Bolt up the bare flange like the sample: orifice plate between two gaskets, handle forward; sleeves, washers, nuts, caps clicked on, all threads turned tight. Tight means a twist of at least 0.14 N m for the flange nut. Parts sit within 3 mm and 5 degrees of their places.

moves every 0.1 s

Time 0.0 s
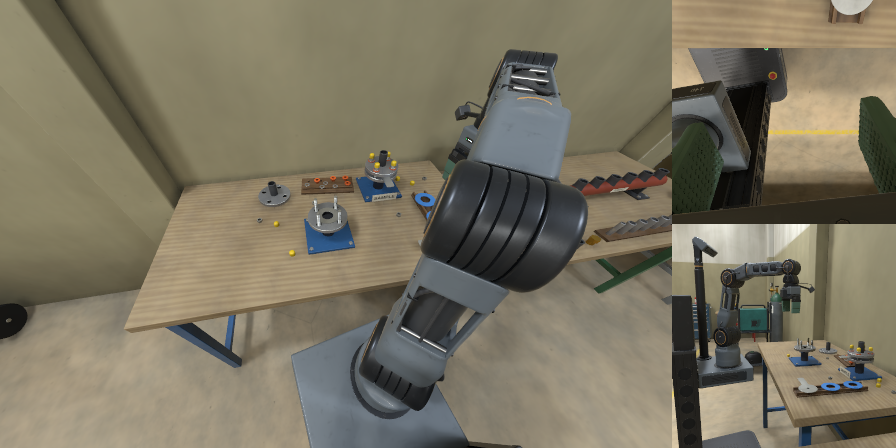C547 R575574357501600500594499535094e533534284 E479548

hold
R500498500
R500493500e500493500
R500486500e500485500
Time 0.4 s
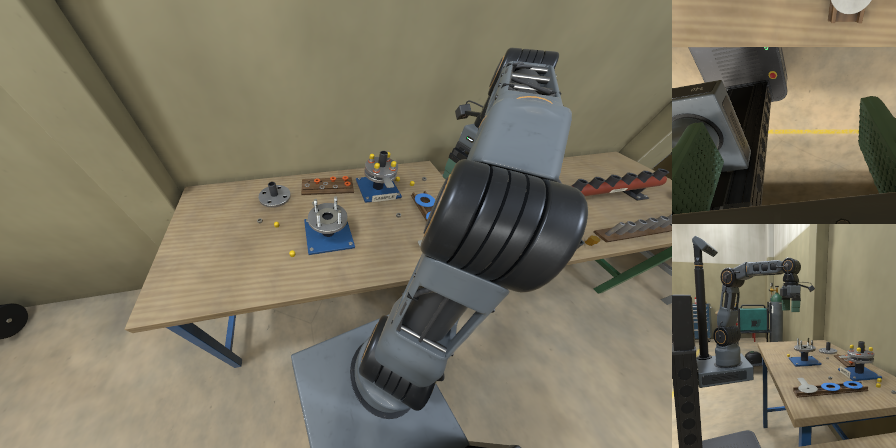C547 R575573357501600500594499535094e533535284 E479548

R500479500e500479500
R500474500e500478501
R500473500e500478501
R500476500e500479500
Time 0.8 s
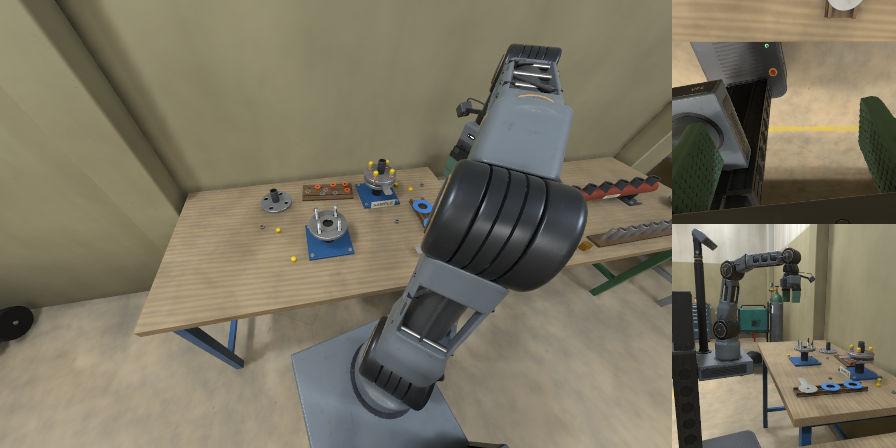C547 R575572357501600500594499535094e533534284 E479548

R500479500e500479500
R500480500e500479500
R500481500e500479500
R500480500e500479500
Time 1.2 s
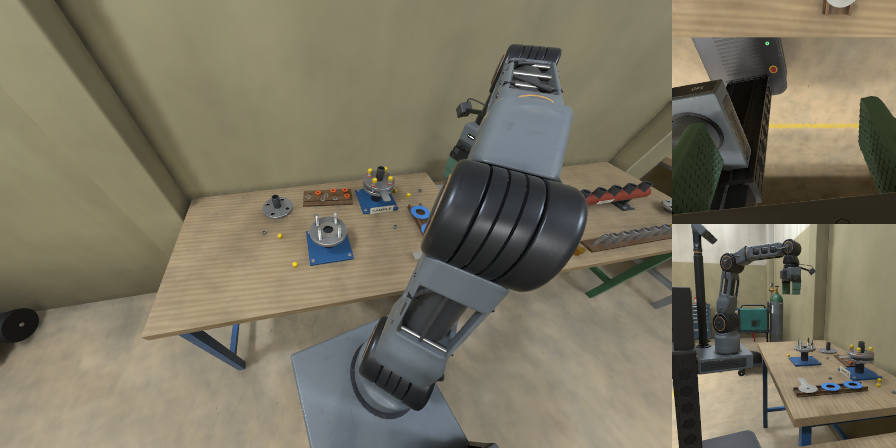C547 R575572357501600500594499535094e533536284 E479548

R500479500e500479500
R500479500e500479500
R500480500e500479500
R500483500e500479500
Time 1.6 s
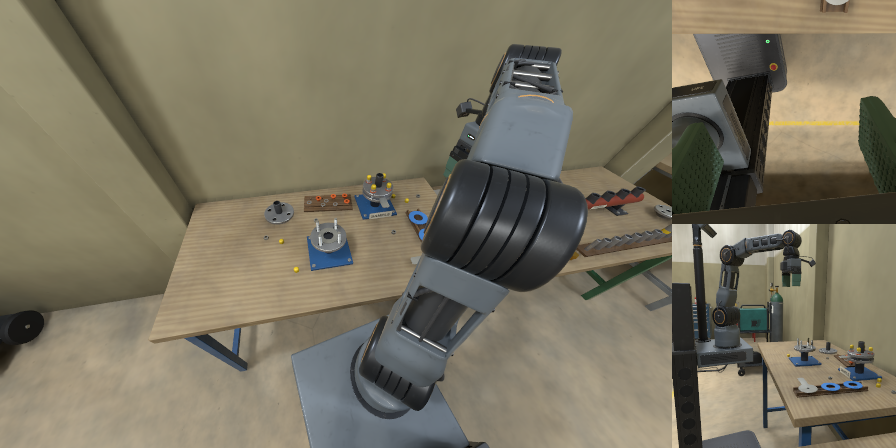C547 R575572357501600500594499535094e533536284 E479548

R500489500e500482499
hold
hold
hold
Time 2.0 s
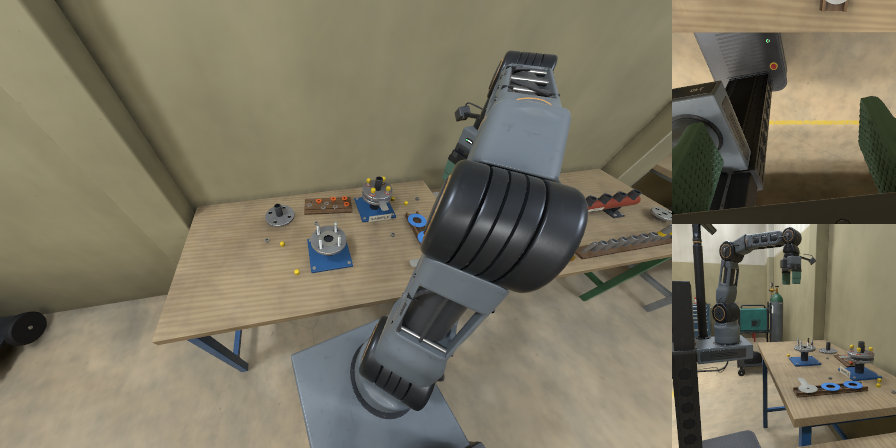C547 R575574357501600500594499535094e533534284 E479548

hold
hold
R489509502500501500500
R476520503500502501500
R464530504500502501500
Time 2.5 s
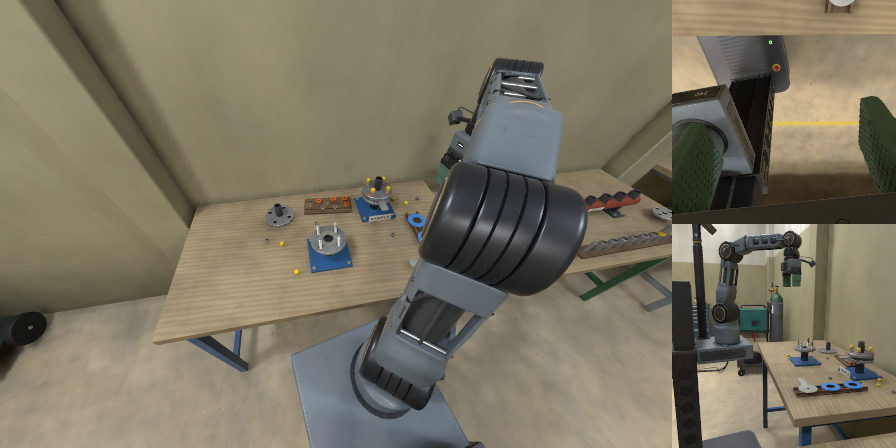C547 R572577357501600500594499534094e531534283 E479548

R457536505500502500500
R453541506500503500500
R451542507500504500500
R451543507500503500500
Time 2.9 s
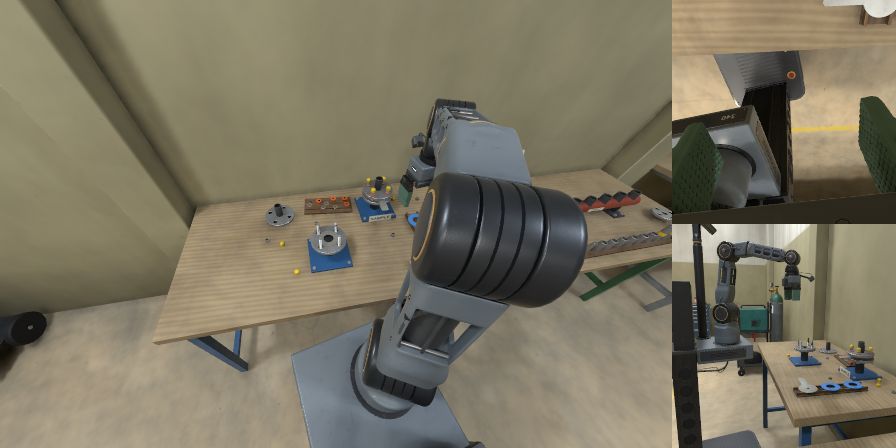C547 R554593360501600500595499531094e528534280 E479548

R451543506500503501500
R451543506500503501500
R451543506500503500500
R451543507500503500500
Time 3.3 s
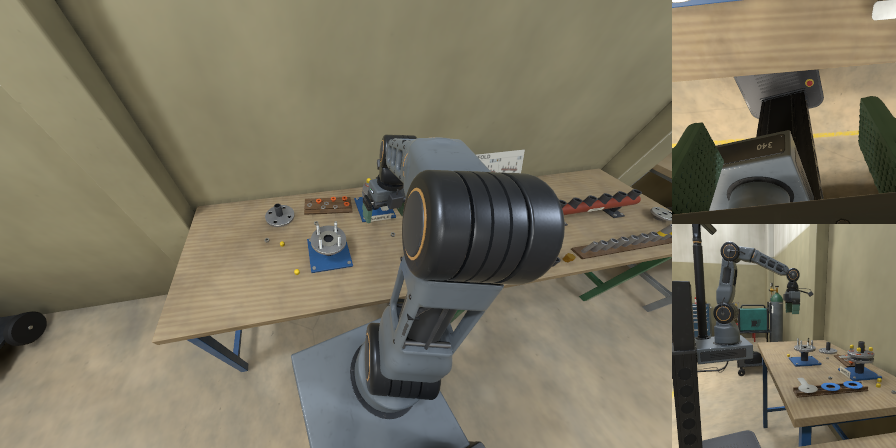C547 R531613363501600500597499526094e527534284 E479548

R451543507500504501500
R451543507500504501500
R452543507500503501500
R454541506501503500500
